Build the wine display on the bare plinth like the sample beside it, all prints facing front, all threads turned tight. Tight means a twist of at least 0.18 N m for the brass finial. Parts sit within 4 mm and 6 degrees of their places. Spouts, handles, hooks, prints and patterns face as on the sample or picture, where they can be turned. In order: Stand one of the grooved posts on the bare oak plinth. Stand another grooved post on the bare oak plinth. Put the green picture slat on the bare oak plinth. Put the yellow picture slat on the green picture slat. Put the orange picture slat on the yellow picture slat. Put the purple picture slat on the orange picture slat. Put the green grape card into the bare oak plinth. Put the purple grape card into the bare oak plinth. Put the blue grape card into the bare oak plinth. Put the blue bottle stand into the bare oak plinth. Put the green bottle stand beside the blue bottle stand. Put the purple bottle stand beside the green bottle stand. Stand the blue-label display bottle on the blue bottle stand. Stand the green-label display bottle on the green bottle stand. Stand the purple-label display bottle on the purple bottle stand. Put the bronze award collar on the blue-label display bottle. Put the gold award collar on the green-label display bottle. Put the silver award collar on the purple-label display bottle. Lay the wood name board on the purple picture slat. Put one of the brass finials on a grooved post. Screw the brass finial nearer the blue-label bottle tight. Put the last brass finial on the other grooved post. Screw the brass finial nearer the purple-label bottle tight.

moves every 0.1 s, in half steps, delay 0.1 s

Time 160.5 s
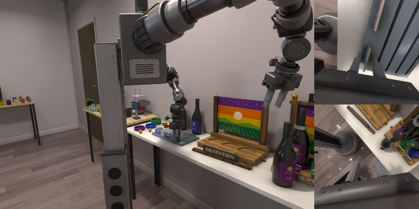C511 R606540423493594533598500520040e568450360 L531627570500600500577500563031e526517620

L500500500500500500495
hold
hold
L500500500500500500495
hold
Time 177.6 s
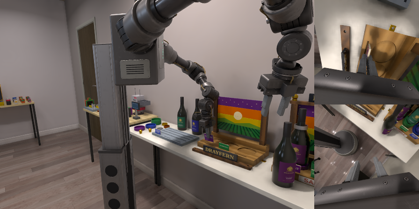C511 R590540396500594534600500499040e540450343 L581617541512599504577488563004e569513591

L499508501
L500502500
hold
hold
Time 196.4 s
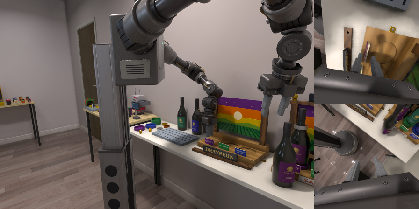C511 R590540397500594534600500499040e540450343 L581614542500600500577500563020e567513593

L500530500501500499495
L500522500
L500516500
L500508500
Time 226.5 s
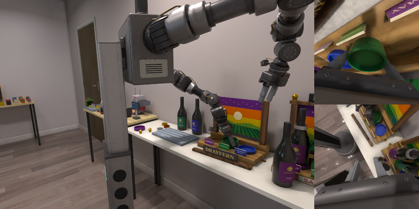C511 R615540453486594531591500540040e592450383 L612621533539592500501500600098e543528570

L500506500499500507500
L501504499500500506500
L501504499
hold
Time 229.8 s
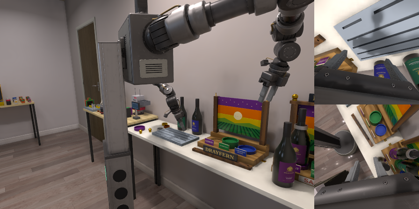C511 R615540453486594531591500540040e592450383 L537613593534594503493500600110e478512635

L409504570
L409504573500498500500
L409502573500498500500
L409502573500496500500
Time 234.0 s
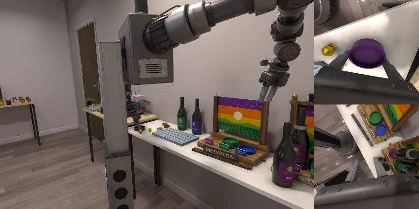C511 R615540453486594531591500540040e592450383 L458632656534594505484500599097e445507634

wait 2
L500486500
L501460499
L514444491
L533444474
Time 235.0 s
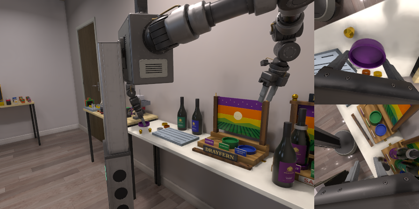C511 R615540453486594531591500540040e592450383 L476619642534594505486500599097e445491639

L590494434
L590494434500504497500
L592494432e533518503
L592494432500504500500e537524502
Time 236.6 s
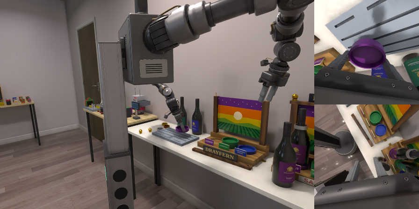C511 R615540453486594531591500540040e592450383 L552615586537593502495500600097e489516631

L592494432
L590494434500504500500
L592492435
L592494432500504500500
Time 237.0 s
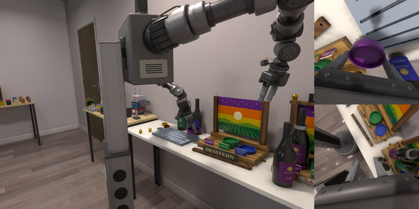C511 R615540453486594531591500540040e592450383 L569614574537593501498500600097e507522621

L592492432e585512437
L590492434500504497500e582508434
L586494438e573506434
L578502441e566508433
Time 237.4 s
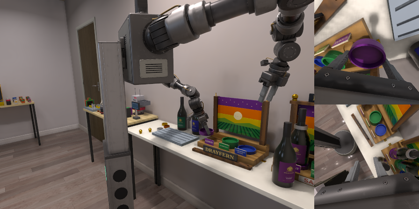C511 R615540452486594531591500540040e592450383 L587613561538592500500500600097e523524607

L562512454500502500500
L537530472
L517536488
L503532497
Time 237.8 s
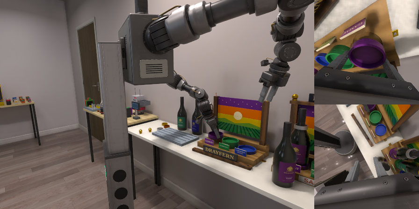C511 R615540452486594531591500540040e592450383 L597618554538593500501500600097e530526597

L499522501
hold
hold
hold
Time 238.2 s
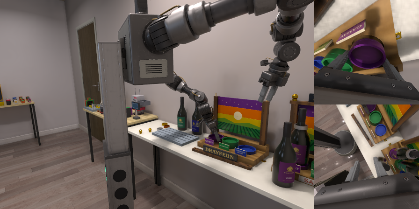C511 R615540453486594531591500540040e592450383 L596621554538592500501500600097e530528596

hold
hold
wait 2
L500508500
L501516499500500497500
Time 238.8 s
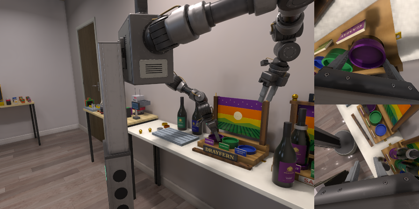C511 R615540453486594531591500540040e592450383 L597622554538592500501500600097e530528596

L500516497
L499512499
L494506500
L492504500
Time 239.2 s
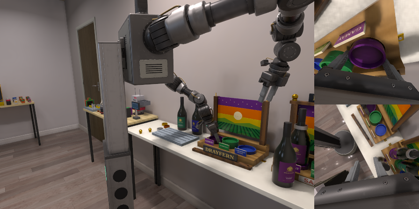C511 R615540453486594531591500540040e592450383 L596624553539592500501500600097e529530595

L494504500500500506500
L500506500500500508500
L503506500
L503506500500500503500
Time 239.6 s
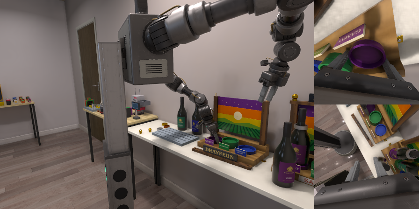C511 R615540452486594531591500540040e592450383 L596625553535594499501500600097e530530593

hold
hold
hold
hold
L500504500501500501513
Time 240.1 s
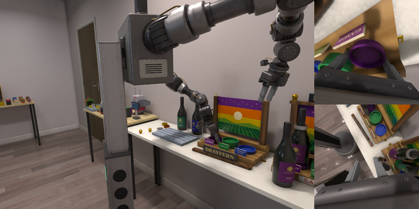C511 R615540453486594531591500540040e592450383 L596625553535594499501500600097e530530593

hold
hold
hold
hold
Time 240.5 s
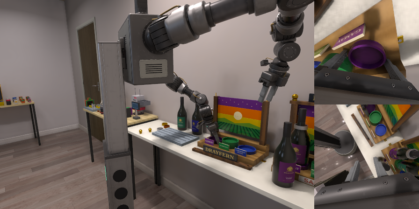C511 R615540453486594531591500540040e592450383 L596625553534594500501500600110e531530592

hold
L500496500
L500480500
L500458503
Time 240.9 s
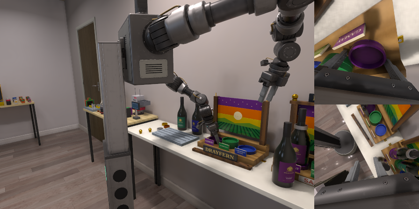C511 R615540452486594531591500540040e592450383 L596624553534594500501500600110e531529593

L490434510e498468540
L481422518500498500500e494462550
L486444515
L495478506
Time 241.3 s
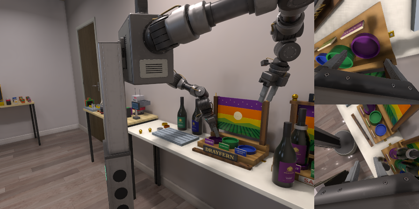C511 R615540453486594531591500540040e592450383 L594610556535594500500500600110e530523601

hold
hold
hold
hold
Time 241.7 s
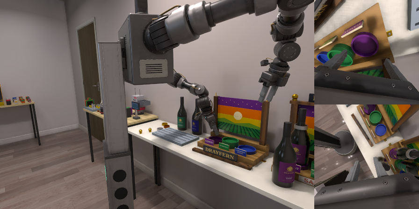C511 R615540452486594531591500540040e592450383 L594611556535594500500500600110e530523601

L479462519500498500495
L460424536
L453402547500496500500e474450569
L452404545500496500500e478446561
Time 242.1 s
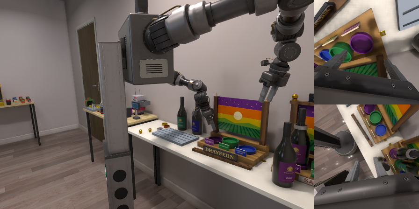C511 R615540453486594531591500540040e592450383 L586596563535594501498500600105e526517610

L453404547500496500495
L456408546499496501500e482432554
L463410553499496501495e483418553
L468416563501494501500e480404556
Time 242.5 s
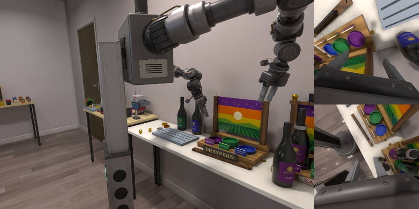C511 R615540452486594531591500540040e592450383 L578577573535594501496500600095e522504622

L477424574501494501495e469416550
L485432582e455432548
L494440591499496501495
L503444599
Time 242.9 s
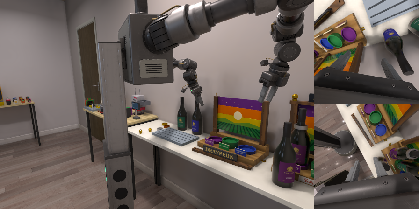C511 R615540453486594531591500540040e592450383 L575563591535594503492500600085e513489632

L508450602500496500495
L510452603500496500500
L511456599500496500495
L510462592501496501500
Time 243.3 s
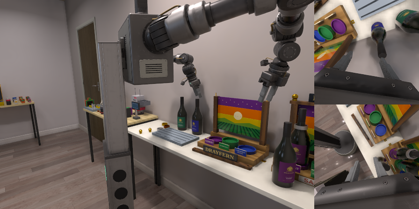C511 R615540453486594531591500540040e592450383 L577555609534594503490500600075e502482638

L506490563501496501495
L502516532
L502522510500500500495
hold
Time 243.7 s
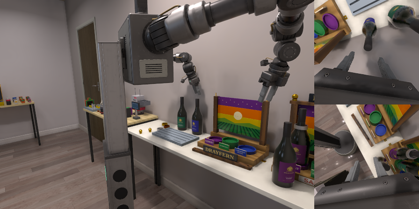C511 R615540453486594531591500540040e592450383 L578555618534594504489500599065e500482639

L499500499501500499495
hold
L499500499500500500495
hold
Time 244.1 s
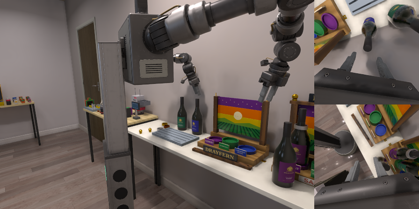C511 R615540452486594531591500540040e592450383 L578555618534594504489500599055e500482639

L500500500500500500495
hold
L500500500500500500497
hold
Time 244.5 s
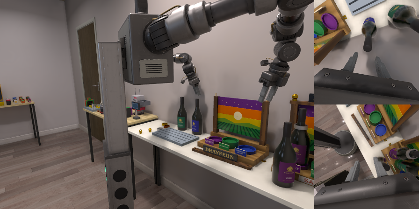C511 R615540453486594531591500540040e592450383 L578555618534594504489500599047e500482639

L500502500
L500514500
L501530499
L501546499e503516497
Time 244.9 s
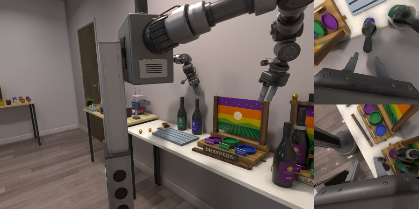C511 R615540453486594531591500540040e592450383 L579558618534594504489500599047e500484639

L500558500500498500500
L499560501
L497560500
L499550499
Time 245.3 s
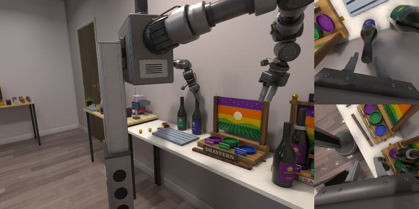C511 R615540453486594531591500540040e592450383 L578571618534594504488500599047e500489638

L500536500
L500518500
hold
hold
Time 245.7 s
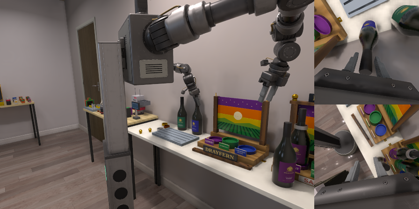C511 R615540453486594531591500540040e592450383 L579575618534594504488500599047e500492637

hold
L499500501500500500493
hold
L500500500
L500500500500500500493
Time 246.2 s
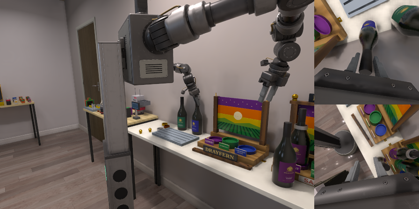C511 R615540453486594531591500540040e592450383 L578576618534594504488500599040e500492637

hold
L499500499500500500493
hold
L500500500500500500493
